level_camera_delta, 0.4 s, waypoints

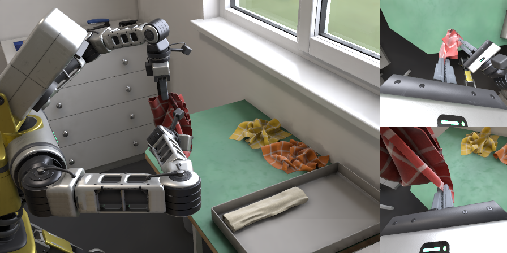R -65 763 1204, 23 57 79, 96 0 -28, 2. L -110 616 1258, 4 100 3, 9 2 -100, 3. Base. Camera 875, -3 50 86, 100 5 0

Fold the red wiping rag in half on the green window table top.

R513488476500485500503 L500499500499500500497 B501500500
